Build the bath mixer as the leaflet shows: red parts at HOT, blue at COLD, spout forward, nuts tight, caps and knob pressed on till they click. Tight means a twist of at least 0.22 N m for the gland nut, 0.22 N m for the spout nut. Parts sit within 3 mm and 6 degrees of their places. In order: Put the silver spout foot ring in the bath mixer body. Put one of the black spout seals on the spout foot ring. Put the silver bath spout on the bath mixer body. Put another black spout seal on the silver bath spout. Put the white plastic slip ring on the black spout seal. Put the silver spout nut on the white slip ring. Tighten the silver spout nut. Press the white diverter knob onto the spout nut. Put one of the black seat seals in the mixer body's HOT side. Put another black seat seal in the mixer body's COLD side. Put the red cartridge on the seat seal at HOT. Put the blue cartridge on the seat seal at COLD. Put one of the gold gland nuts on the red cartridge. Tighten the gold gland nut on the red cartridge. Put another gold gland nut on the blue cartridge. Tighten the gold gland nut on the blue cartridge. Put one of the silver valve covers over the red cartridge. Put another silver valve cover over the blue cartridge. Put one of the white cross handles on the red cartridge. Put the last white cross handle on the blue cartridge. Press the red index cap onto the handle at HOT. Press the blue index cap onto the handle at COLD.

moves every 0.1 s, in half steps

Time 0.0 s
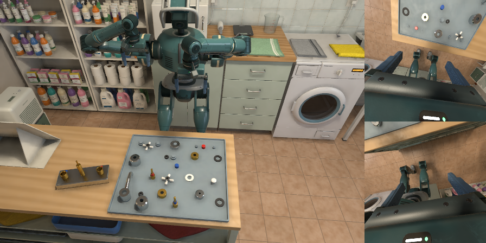C542 R439665538500600499400500509110e376646561 L506667481501600499400501509110e565634522

hold
B501499503
B502498511
B504496523
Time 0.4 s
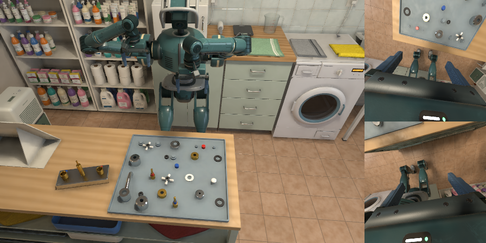C542 R439665537500600499400500508110e376646559 L507666481501600499400501508110e566634523

B507494535
B510492545
B512490553
B513489561
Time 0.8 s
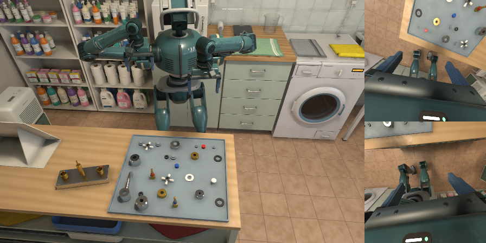C542 R445665527500600499400500495110e379646540 L519667479501600499400501495110e572634529

B514488568
B515488573
B516487576
B517487578
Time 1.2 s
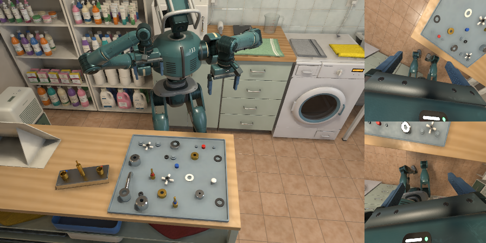C542 R459665509500600499404500470110e391646509 L543667482501600500405500470110e582634541

B517487577
B516487575
B515488571
B514489567
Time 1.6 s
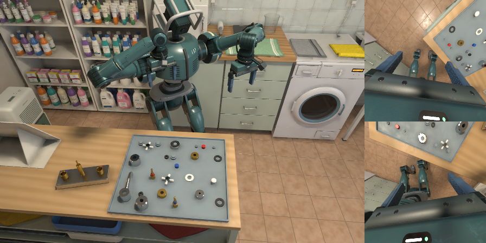C542 R476665496500600500414500450110e410646481 L564667489501600500414500450110e588634555

B512490559
B510491551
B508492541
B506494531
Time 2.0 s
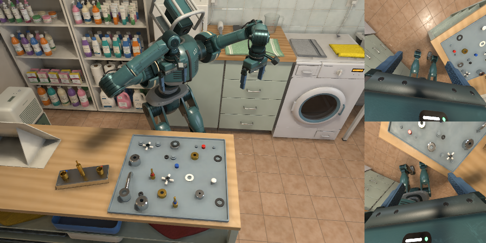C542 R488665491500600500422500438110e426646464 L576667496501600500422500438110e590634566

B504497520
hold
hold
hold
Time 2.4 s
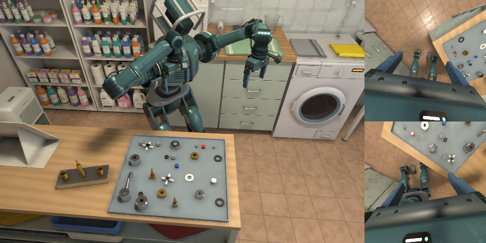C542 R490665490501600500423500436110e430646461 L578666497501600500423501436110e591634569

hold
hold
hold
R500500503
R502502507504502498500
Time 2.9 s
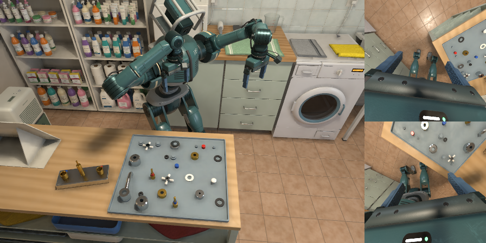C542 R490665490501600500423500436110e430645461 L578666497501600500423501436110e591634569

R506504515510502497500
R508506522515504497500
R511506531521506496500
R512506540525506497500e496504499
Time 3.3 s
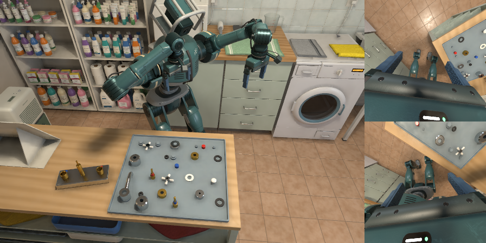C542 R492666495503599511421509439110e430647461 L578667497501600500423501436110e591634569

R514504547529510495500e493506499
R518502555537514496500e494510498
R517496562542516498500e494512498
R520488569547518499500e495514496
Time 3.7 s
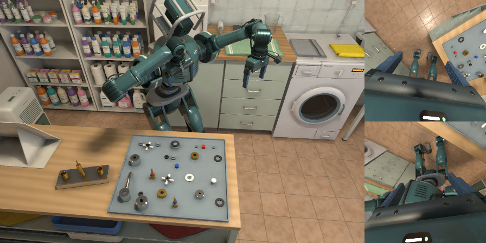C542 R496666509508591540416528454110e429648461 L578667497501600500423501436110e591634569

R523478571553522501500e492514497
R524466573559526503500e492516497
R527456569565530508500e490518497
R530444562569534513500e490520497
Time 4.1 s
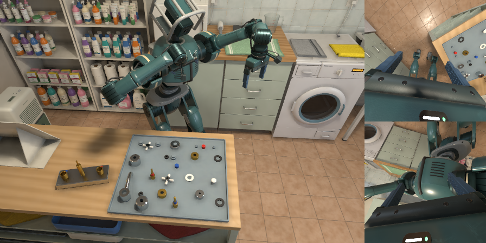C542 R501658524517566573408537487110e428651460 L578666497501600500423501436110e591634569

R536432551574536520500e490520497
R543420539580538525500e490520497
R551414520583542530500e488520499
R557414496586542537500e486522499
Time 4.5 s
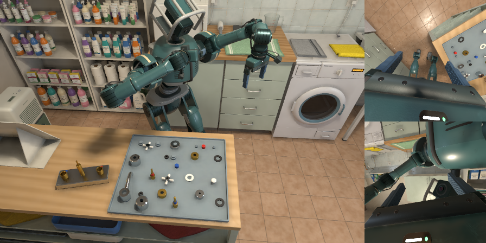C542 R511641531533520592406511532110e426655459 L578666497501600500423501436110e591633569

R564418474589542542500e487520500
R572430450593544550500
R578448427595544554500
R580472405597542558500
